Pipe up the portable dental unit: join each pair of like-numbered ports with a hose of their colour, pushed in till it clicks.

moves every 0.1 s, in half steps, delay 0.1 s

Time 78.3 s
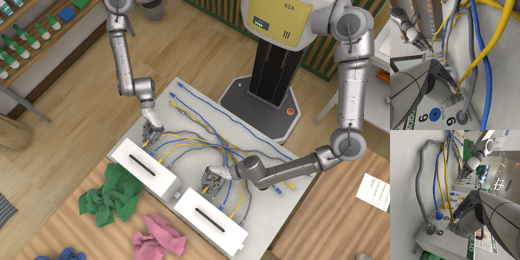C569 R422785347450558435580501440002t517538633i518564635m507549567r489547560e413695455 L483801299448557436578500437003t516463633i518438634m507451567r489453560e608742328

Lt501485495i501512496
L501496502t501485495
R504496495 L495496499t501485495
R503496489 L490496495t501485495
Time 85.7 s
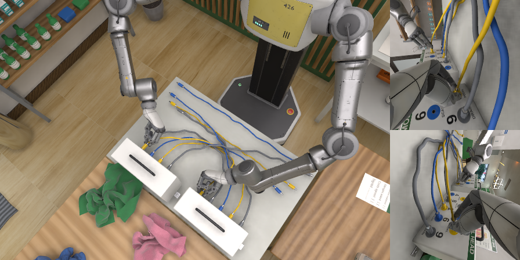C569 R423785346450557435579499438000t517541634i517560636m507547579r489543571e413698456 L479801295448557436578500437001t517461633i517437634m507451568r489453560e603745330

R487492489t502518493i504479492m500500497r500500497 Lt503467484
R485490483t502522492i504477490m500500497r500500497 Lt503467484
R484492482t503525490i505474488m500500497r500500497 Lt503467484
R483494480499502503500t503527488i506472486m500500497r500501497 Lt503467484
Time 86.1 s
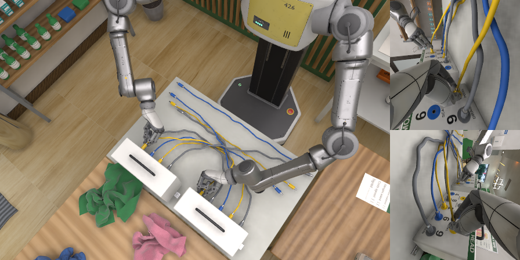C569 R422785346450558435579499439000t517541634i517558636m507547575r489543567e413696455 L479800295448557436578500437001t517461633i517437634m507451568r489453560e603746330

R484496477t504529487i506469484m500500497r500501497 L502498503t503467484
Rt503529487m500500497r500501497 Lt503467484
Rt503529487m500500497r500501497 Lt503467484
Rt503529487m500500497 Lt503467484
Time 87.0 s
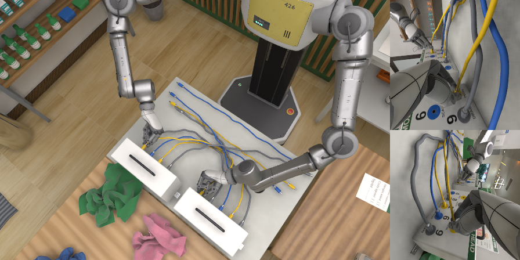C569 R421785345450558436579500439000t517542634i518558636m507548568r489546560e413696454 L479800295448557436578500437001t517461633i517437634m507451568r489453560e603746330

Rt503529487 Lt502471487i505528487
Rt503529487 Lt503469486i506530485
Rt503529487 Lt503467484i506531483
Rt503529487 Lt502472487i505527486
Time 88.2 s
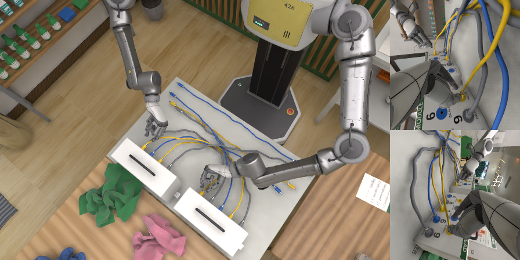C569 R427780353447558438576499435010t515532634i517569635m507547580r489543571e412697463 L484796301451557434580501440004t516463633i518435634m507451568r489454560e605731321

R526486543501530497500i500499500e499472491 L554484523506470499500i499498501m500501506r500503507e480408470
R525492548501536497500e500484488 L563488518504464500500m500501508r500502507e492440484
R524500551501536497500i500499500e502502487 L567494522504464500500m500499506r500501505
R523502554501536497500e503514489 L570494523503464498500m499500505
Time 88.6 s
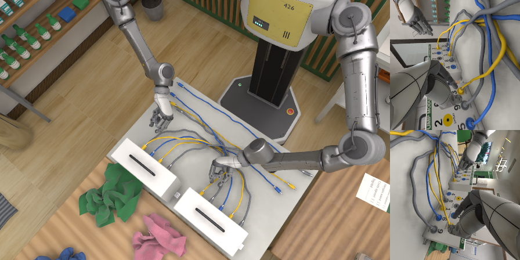C569 R431778361438559449563498422009t516533634i516569635m507547580r489543571e411690462 L494793305463559428590503456008t516467634i517432635m507453574r489457568e604711314

R524504555501538497500e500518493 L571496525503464498500i499499500r500500502
R527504559500538496500e502526492 L573498523503464501500m500500502
R527506559500536496500e504532491 L576500524503464501500m500500502
R528504558501536497500e504536488 L576498524503464501500
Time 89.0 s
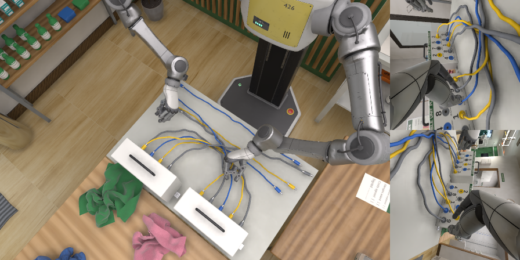C569 R436779375428562469537497407009t516533634i516569635m507547580r489543571e412693461 L512792309486562423599504485009t516467634i516431635m507453579r489457571e609710314

R528506558501536497500e505544490 L576500524504464500500
R527506559498538497500e507548489 L576500524504462500500
R525506560498538497500e510552489 L576500524503462501500
R527508559501536497500e512554488 L577502523503464501500
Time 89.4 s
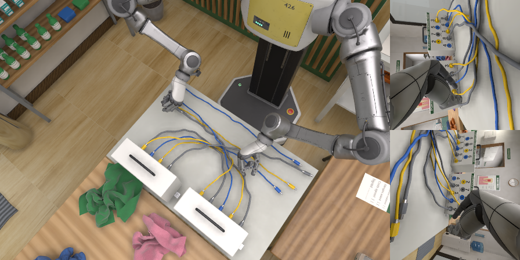C569 R440781389424564489511496401009t516533634i516569635m507547580r489543571e413701460 L529792314507565424599503512009t516467634i516431635m507453580r489457571e615714315

R527510559501536497500e513554487 L577502523503464501500
R527512559498538497500e516558488 L577502523503464501500
R525516557498538497500 L575504522503464501500
R519514547499530498500 L561504519503470501500
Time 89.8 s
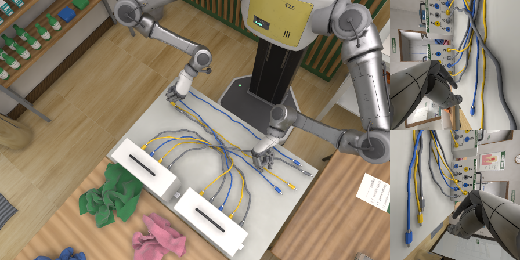C569 R445784402426567510484497401009t516533634i516569635m507547580r489543571e415712459 L547793319525567430593503537009t516467634i516431635m507453580r489457571e622719318

R515512533499520498500 L542504514502478499500
R510510524499516498500 L530504510500484500500e506512506
R516512518501514497500e514548519 L527504509501486502500
R515510517499512498500e536602581 L530504507503486501500
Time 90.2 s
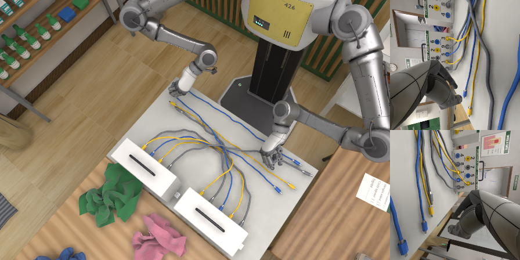C569 R448786410430568521470498405009t516533634i516569635m507547580r489543571e417721460 L557794322536568436586503551009t516467634i516431635m507453580r489457571e626724321

R511514526499516498500e570648633 L536504509502484499500
R506518541500522500500e597652640 L543506513502480499500
R508522544498522501500e608630615 L547508516502476499500
R512530547498524501500e612608591 L555514513503474501500
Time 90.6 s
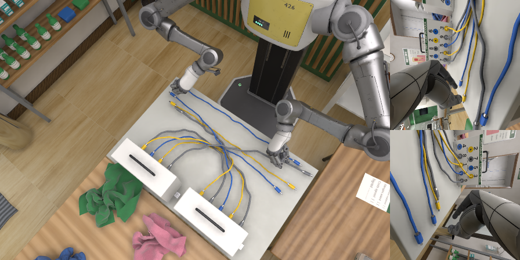C569 R451790416435570531457499410009t516533634i516569635m507547580r489543571e430747482 L565795324544569443579501562009t516467634i516431635m507453580r489457571e629726322

R514542550500530500500e614590576 L564520513503470501500
R515544547500528500500e601568558 L559520513503472501500
R514536534500520500500e576546540 L542514512502480499500
R507522519498510501500e546526521 L523508507502488499500
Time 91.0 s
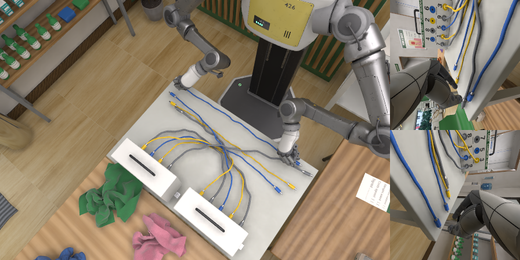C569 R453797425443571542441500419009t516533634i516569635m507547580r489543571e453766499 L576799327553571453566501575009t516467634i516431635m507453580r489457571e635730326

R500508507498504501500e520510509
hold
hold
hold
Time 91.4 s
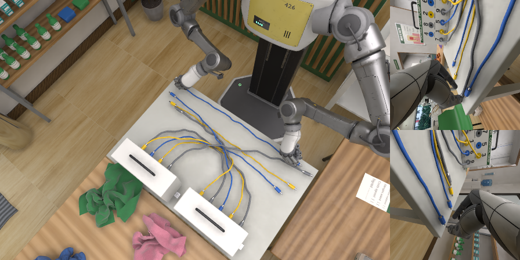C569 R454800428445571544437500422009t516533634i516569635m507547580r489543571e459770502 L579800328555571456562500578009t516467634i516431635m507453580r489457571e637731327

hold
hold
R498500501
hold
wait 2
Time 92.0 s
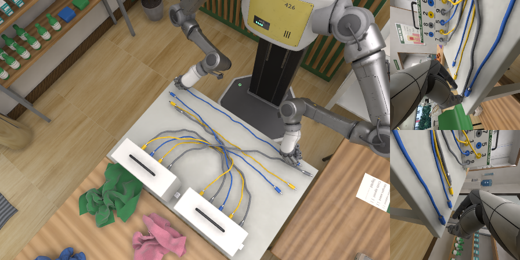C569 R454800428445571544438500422009t516533634i516569635m507547580r489543571e459769502 L579800328555571456562500578009t516467634i516431635m507453580r489457571e637731327

R503504501506500506500 L503502505494500494500e496520509
R505510497509500511500 L503506512489500490500e503548528
R507514496510498513500e517516482 L498512515489502490500e538598578
R506518499510498513500e522516489 L506514510490500487500e557612606
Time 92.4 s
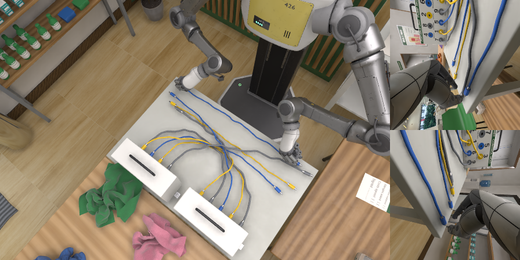C569 R454801427442567546438500422009t516533634i516569635m507547580r489543571e459770500 L580801329558567454562500578009t516467634i516431635m507453580r489457571e637736330

R507520500510498513500e522516489 L519514507488498484500e537582583
R504524500508500509500e526514496 L510514505488500488500e508542544
R500530500503500505500e535516507 L501518502e500524523
R498524501e531512512 L498516501496500498500e502516518
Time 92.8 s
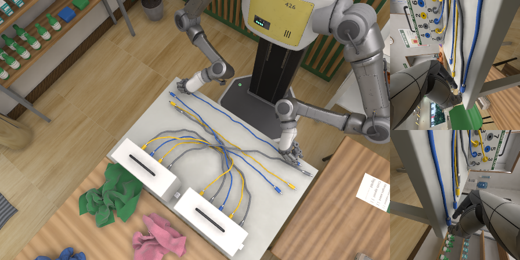C569 R455805427436558550438500421009t516533634i516569635m507547580r489543571e464774499 L581804330564558450562500579009t516467634i516431635m507453580r489457571e644753346

R501516502e525508510 L501508502e503514517
Re513504506 L498506501e504512514
L496508498e503510512
L494512494e503512512
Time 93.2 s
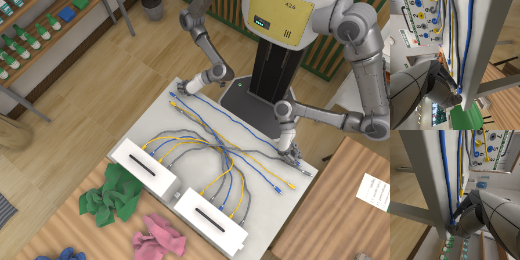C569 R455809427435557550438500421009t516533634i516569636m507547580r489543571e469776501 L581807330565557449562500579009t516467634i516431635m507453580r489457571e644756350

Ri500499500 L494514494e502512515
L493510493e501512513
L494510494e503510512
L497510499e506512513
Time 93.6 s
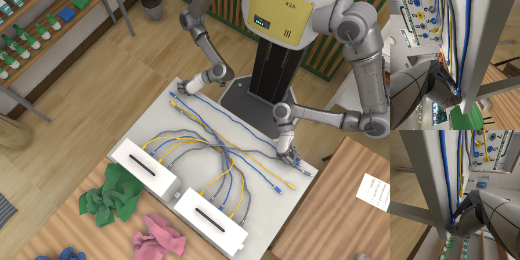C569 R455809427435557550439500421009t516533634i516569636m507547580r489543571e470776501 L580808328565556449561501579007t516467634i517436634m507453580r489457571e644758353

L500512504i499494502e509512518
Ri500498500 L502512503i499494502
Li499493502
hold
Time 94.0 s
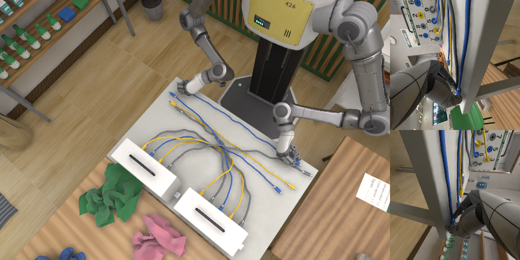C569 R455809427435557550439500421008t516533634i516569636m507547580r489543571e469776500 L580808328565556448561502579007t516467634i517434635m507453580r489457571e645760356

R500504500502500499500t500499500 Li499493501
Ri501498499
Li499492501
L500510500
R501504502 L498502501i499491502
L498494501e508504509
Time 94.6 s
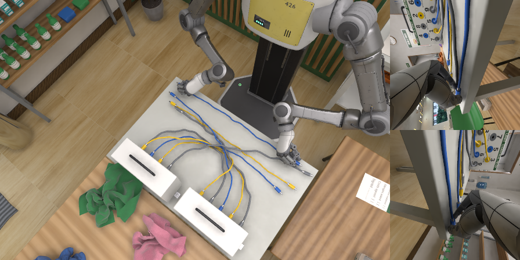C569 R455809427435557550439500421009t516533634i516569635m507547580r489543571e469776500 L580808328565556448561502579008t516467634i517433635m507453580r489457571e646760356

L500492500e509506515
L502494503e510506517
L506496510i500502499e511508519
L510498517i500505499e515508524
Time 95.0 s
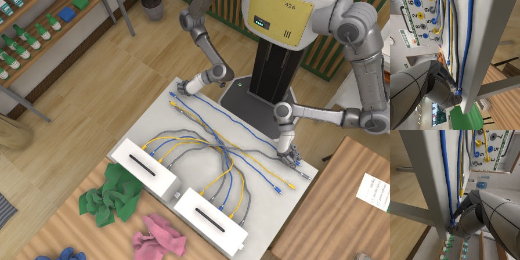C569 R455809427435557551438500421009t516532634i516568635m507547580r489543571e469776500 L580807329564557449562500579012t516467634i516426637m507453580r489457571e647761358

L513502518i500505499e516508526
L512502516e515508524
Le510510520
Rt500501500 L501496502500500500500i500502500e505508516
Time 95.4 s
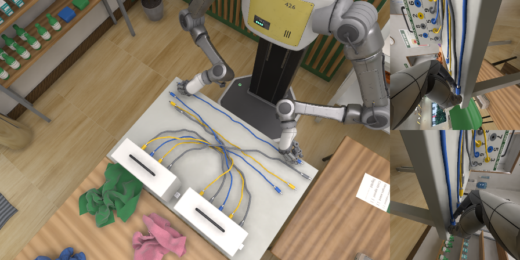C569 R455809427435557550439500421009t516532634i516568635m507547580r489543571e469776500 L583807332564557449562500578009t516467634i516430636m507453580r489457571e650763363

L499496498e501506509
Le499502503
L498498501
Ri500498500
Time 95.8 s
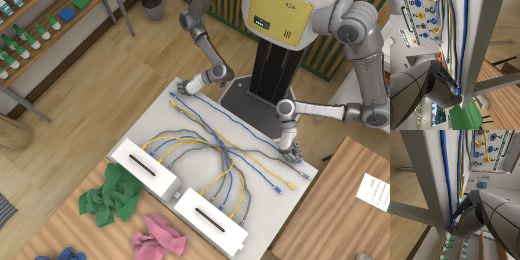C569 R455809427435557550439500421009t516532634i516568635m507547580r489543571e469776500 L583807331564557449562500579009t516467634i516432636m507453580r489457571e650765366

hold
L501484502502500503500e508500509
L501464502507500507500e519500519
L504462502512500516500e528494518
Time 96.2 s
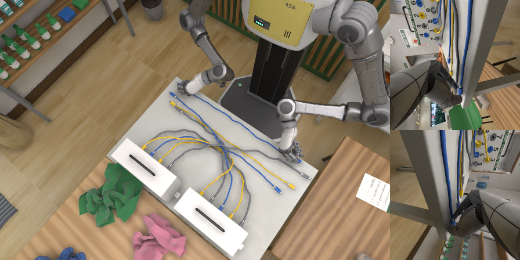C569 R455809427435557550439500421009t516533634i516568636m507547580r489543571e470776500 L582806331564558449562500579009t516467634i516432636m507453580r489457571e651765366

L507472503515500521500
L505486501512500516500
hold
L501498502501500502500
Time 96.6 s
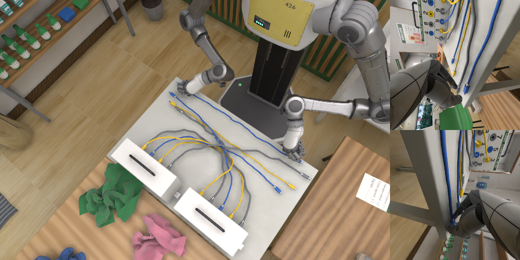C569 R455809427435557550439500421009t516533634i516568636m507547580r489543571e469776500 L583801332556570456562500579009t516467634i516432636m507453580r489457571e657762369

hold
Rt500501500i500499499
L498504504495496491500
L494512506486488481500e454544528
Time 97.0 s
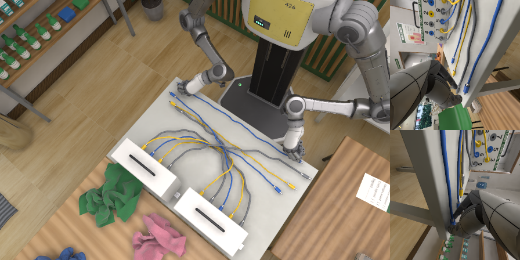C569 R455809427435557550439500421009t516533634i516568636m507547580r489543571e469776500 L583800332555571456562500579009t516467634i516432636m507453580r489457571e657762369

R499504503 L493522507485488479500e452554548
L494530506488492484500e466544551
L498528501493496493500e481526538
L498518497498498497500e490516525
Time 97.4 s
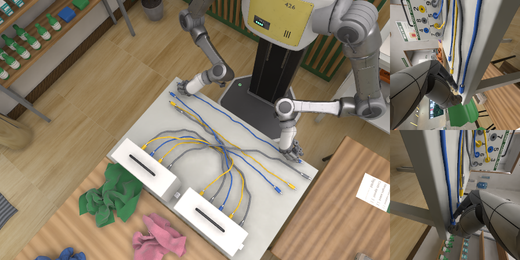C569 R455809427435557551439500421009t516533634i516568635m507547581r489543571e470776500 L582805332568558455556500583009t516467634i516432636m507453580r489457571e649771377

Ri500499500 L496512493e493510519
L493514493e493510519
L496512493
L494506494
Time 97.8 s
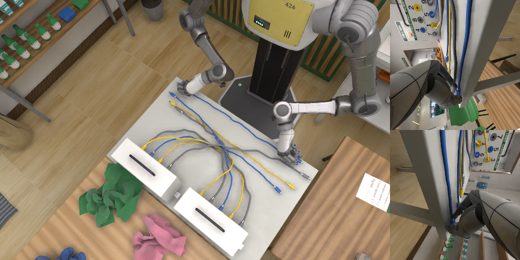C569 R455809427435557551439500421009t516533634i516568635m507547581r489543571e470776500 L582809331568557455555500583009t516467634i516432636m507453580r489457571e647774381

L497502499i500499500
Ri500499501 L500504504i500498500
L504504507
hold
